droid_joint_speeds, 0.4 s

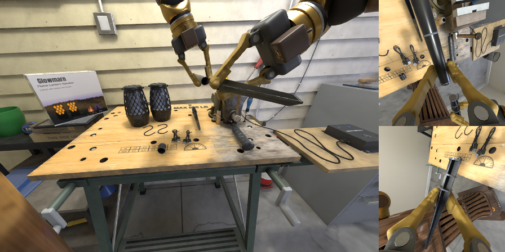R joints 85 3 96 73 130 70 -159, 380 170 207, -52 59 -61, 41 -45 -79, 9. L joints 143 -8 -28 107 64 -52 -17, 491 286 202, 25 -31 -92, 67 -62 40, 21. Torso joints 380. Camera 158 59 252, 68 57 -46, 64 -77 -1

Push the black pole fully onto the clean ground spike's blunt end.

[0.00, 0.00, 0.00, 0.00, 0.00, 0.00, 0.00, 1.00, 0.15, -0.08, 0.11, 0.23, 0.09, 0.08, -0.06, 1.00, -0.001]
